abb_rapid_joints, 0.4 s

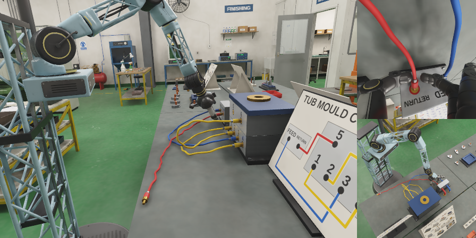R joints -24 60 -13 102 -31 -15 -20, 826 196 57, 51 14 -85, 22 93 28, 17, tips 0 -22 158, 30 118 163, 0 18 159, -30 123 158. Torso joints 700. Camera 260 -1000 457, 26 92 -30, 96 -29 -5
MoveAbsJ [-24.1,59.7,-12.6,101.9,-30.5,-15.5,-20.3], vmax, fine, tool0;
g_MoveTo 16.7;
Set_thumb [0.0,-21.7,157.7];
Set_index [30.3,118.3,162.6];
Set_middle [0.0,18.4,158.9];
Set_ring [-30.3,123.4,158.3];
Set_torso [700.4];

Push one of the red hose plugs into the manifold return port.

MoveAbsJ [-24.0,59.7,-12.7,101.8,-30.5,-15.4,-20.2], vmax, fine, tool0;
g_MoveTo 7.4;
Set_thumb [0.0,-15.7,157.7];
Set_index [30.3,125.0,156.8];
Set_middle [0.0,14.5,159.8];
Set_ring [-30.3,124.9,157.3];
